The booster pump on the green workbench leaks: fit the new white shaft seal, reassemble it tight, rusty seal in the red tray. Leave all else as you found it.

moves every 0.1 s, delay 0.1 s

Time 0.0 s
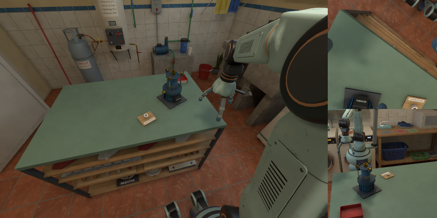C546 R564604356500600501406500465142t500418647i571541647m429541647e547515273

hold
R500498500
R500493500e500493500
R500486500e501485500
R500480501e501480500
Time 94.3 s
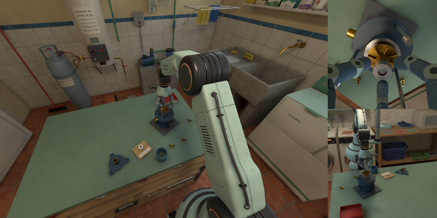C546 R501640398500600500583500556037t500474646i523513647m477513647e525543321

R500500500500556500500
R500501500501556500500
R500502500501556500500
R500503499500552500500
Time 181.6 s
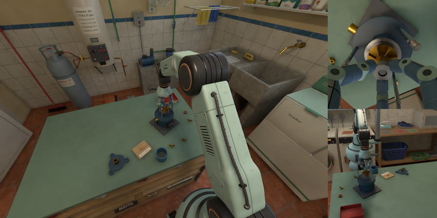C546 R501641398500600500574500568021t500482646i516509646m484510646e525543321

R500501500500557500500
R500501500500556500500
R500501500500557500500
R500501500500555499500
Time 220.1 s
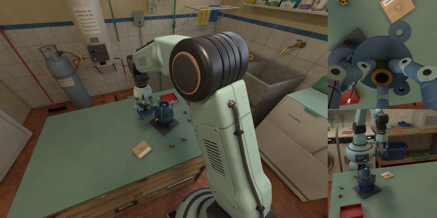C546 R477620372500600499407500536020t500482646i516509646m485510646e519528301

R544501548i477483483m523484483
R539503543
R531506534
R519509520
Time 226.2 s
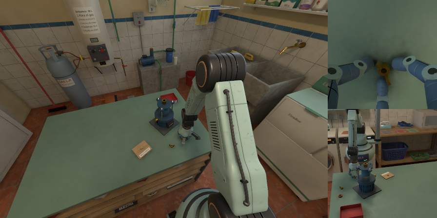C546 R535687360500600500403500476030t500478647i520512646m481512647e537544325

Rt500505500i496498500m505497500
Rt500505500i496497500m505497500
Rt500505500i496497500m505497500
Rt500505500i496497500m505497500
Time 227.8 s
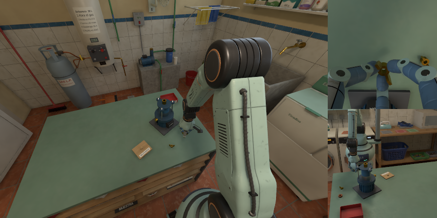C546 R535667360500600500403500475011t500487646i514508646m490506646e538533314

R488441514500497500500
R484444518499496500500
R479447524499494500500
R474451530500493500500i488493493m511494494
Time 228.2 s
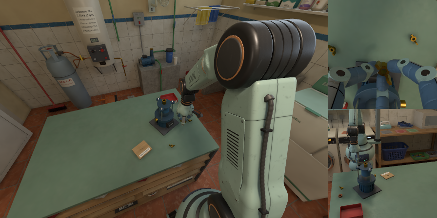C546 R529641367500600500405500470011t500487646i514508646m490506646e538524301

R469459535500492500500
R465467540499491501500
R461475544499490501500
R459482546500489500500
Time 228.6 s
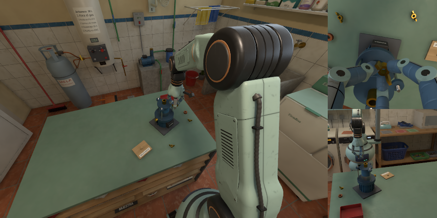C546 R515624382500600500409500458011t500487646i514508646m490506646e534526303

R458489548501489500500
R459496547501490501500
R463503541501491501500
R470508533501492501500
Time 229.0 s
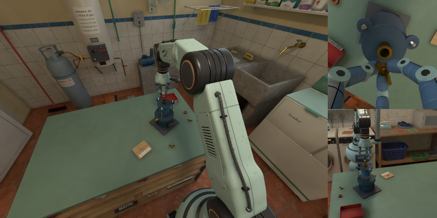C546 R498620402500600500417500445011t500487646i514508646m490506646e526540318

R483512519
R493514508500498500500
R498509502
R500504500
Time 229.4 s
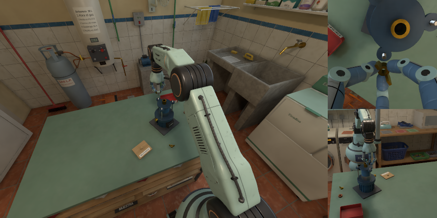C546 R491624409500600499420500439011t500487646i514508646m490506646e520553327

R500501500501500501500
hold
hold
R500508499
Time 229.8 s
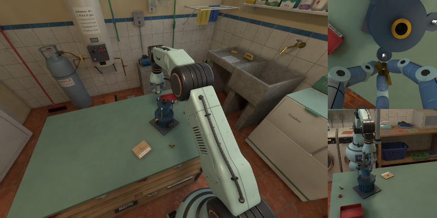C546 R491625409500600500420500439011t500487646i514508646m490506646e520553327

R500516498
R500517498
R500513499
R500512500
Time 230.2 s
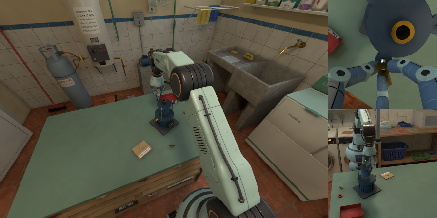C546 R491631409500600500420500439011t500487646i514508646m490506646e520553327

R500511500500504500500
R501507500500522500500
R501502500500541500500
R501501500500549500500
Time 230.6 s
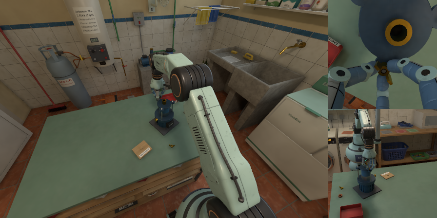C546 R491634409499600501409500459011t500487646i514508646m490507646e520554328

R501501500500548500500
R501501499500531500500
Rm509493494
R500501500
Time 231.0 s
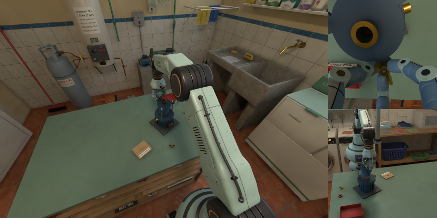C546 R492634409500600501401500514011t500487646i515508646m490507646e520553327

R500501500499500500500
hold
hold
Rt501507496i490495495m507495496
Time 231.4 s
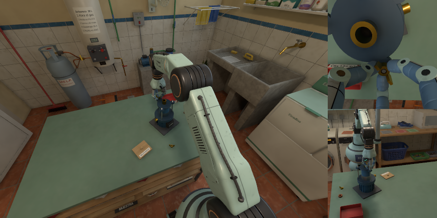C546 R492634409500600500401500514012t500487646i515508646m490507646e520554328

R500500500t500502499i497498499m503498499
R500499500t500499500i501500500m499500500
R500497500t500497500i503501500m497502500
R500487500t500495500i504503500m496502500
R501477499t500485500i511507500m487507500
R503477499t500486500i508506500m489506500
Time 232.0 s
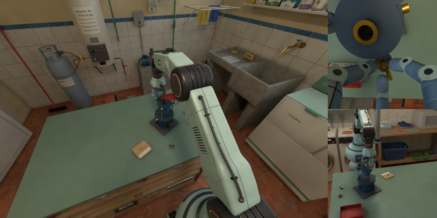C546 R492630409500600500401500514020t500483646i518510646m486509646e520554327

R509483499500498500500t500492500i504503500
R525489498500495500500
R541493496500493500500
R554496494500491500500
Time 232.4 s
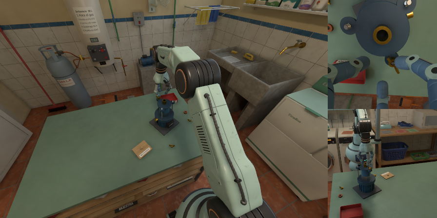C546 R500624408500600500400500509040t500472647i524514646m476514646e524549325

R558499494500490500500
R560505494500490499500
R559512493500490499500
R555522494500490500500
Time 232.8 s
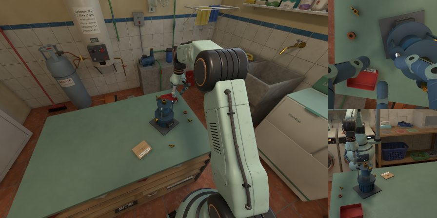C546 R525625405500600501400500494040t500472647i524514646m476514646e535541321

R550532495499491500500
R541542496499493499500
R533549497500494499500
R525554498501495499500
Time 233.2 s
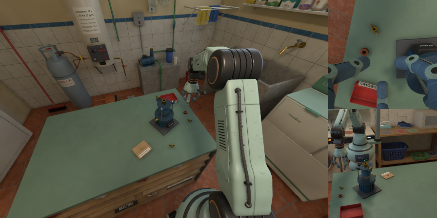C546 R545640403500600500402500481040t500472647i524514646m476514646e544541323

R517556498
R511557498500499500500
R507557499500499500500
R503546500
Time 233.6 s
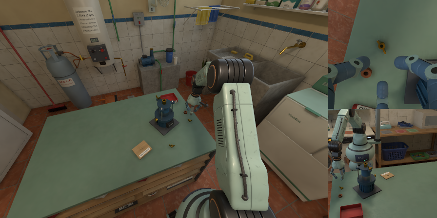C546 R552665402500600500403500478040t500472647i524514646m476514646e548550330

R501531500
R500516500
R500505500
hold
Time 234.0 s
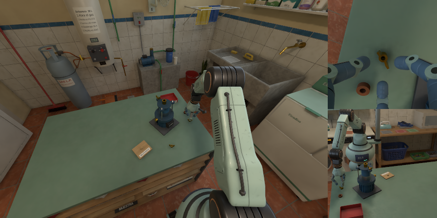C546 R553677402500600500403500477040t500472647i524514646m476514646e548558335

hold
R499506500500496500500
R499513501500492500500
R499518501
R500519501
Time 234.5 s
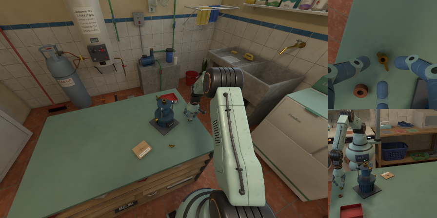C546 R553680402500600500404500472040t500472647i524514646m476514646e548560336

R500517500
R500513500
R500507500
hold
